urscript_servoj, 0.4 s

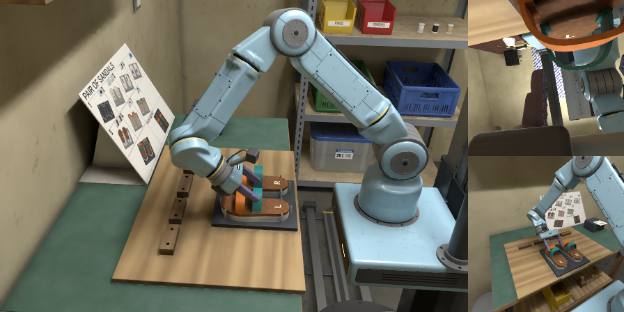R joints 1 41 24 103 -30 104 -10, 410 133 96, -77 -1 -64, 0 -100 1, 66. Torso joints 509. Camera 412 987 718, 5 -86 -52, -100 -6 2
servoj([0.0253, 0.7224, 0.4181, 1.7941, -0.5287, 1.8087, -0.1688])
rq_move(22)
set_torso([0.509])

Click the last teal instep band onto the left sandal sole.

servoj([0.0417, 0.5666, 0.4375, 1.7987, -0.5311, 1.8414, -0.1862])
